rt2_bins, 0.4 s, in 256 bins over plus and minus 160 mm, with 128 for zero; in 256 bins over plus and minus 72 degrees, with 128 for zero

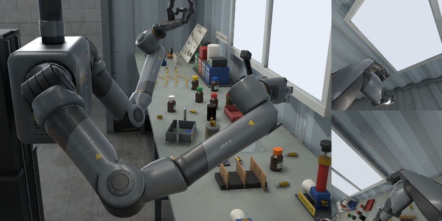R 614 -65 403, -8 97 -22, 100 7 -7, 96, tips 17 -13 122, 29 106 123, 6 107 125, -18 107 121. L 444 491 591, 20 -7 98, -94 26 21, 42, tips 17 -17 123, 26 -75 125, 6 -75 124, -13 -41 66. Base. Camera 305 -1102 692, 4 94 -33, 100 -5 0

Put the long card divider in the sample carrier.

0 128 128 128 128 128 128 0 128 128 128 128 128 128 128 128 128 128 128 128 175 105 162 85 111 83 150 128 129 128 128 127 128 128 126 128 128 129 128 128 128 128
